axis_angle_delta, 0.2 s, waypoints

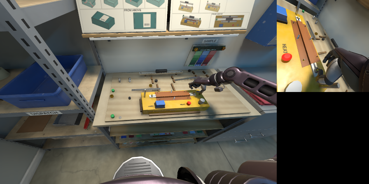R 493 -386 112, 0 -1 -100, 82 57 -1, 13, tips 14 21 91, 15 57 92, 5 37 62, -8 34 56, -17 33 50. Base. Camera 129 -9 544, 66 -4 -75, -7 -100 0

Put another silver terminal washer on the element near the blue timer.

position: -0.7 3.1 0.2; rotation: 0.07 0.09 -0.99 0.2; gripper: 1.6; thumb: 0.0 -0.2 0.0; index: 0.0 0.2 0.0; middle: 0.0 0.0 -0.1; ring: 0.0 0.0 0.0; little: 0.0 0.0 0.0
base: 0.0 0.0 0.0
